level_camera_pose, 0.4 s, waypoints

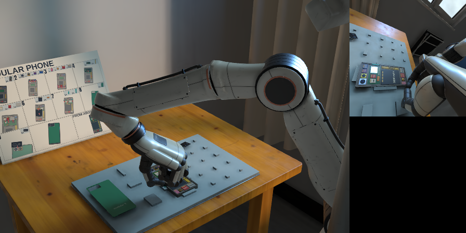R -27 715 979, -1 100 1, 100 1 8, 0, tips 24 56 155, 27 76 157, 9 64 90, -14 60 80, -31 59 72. Camera 1511, 0 45 89, 100 0 0
R493679495499600501600501508000t500500500i500500500m500500500r500500500l500500500

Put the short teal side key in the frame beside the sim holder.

R492679499495600504575501566000t501505498i501495498r500501500l501499501
